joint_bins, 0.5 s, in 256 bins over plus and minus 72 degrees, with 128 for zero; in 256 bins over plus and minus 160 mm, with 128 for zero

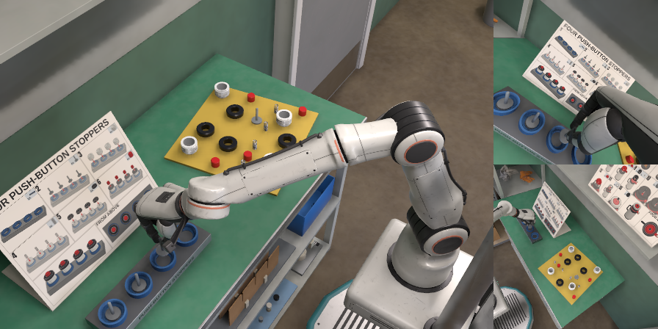R joints -43 17 95 -54 51 54, 602 389 117, 6 -1 -100, 100 0 6, 0, tips 22 53 177, 23 79 179, 9 62 97, -14 58 87, -31 57 78. Torso joints 373. Base. Camera 15 884 1201, 38 -56 -74, -83 -56 0

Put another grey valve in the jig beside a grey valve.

127 129 128 127 127 131 1 128 128 128 128 128 128 128 128 128 128 128 128 128 128 128 128 128 128 128
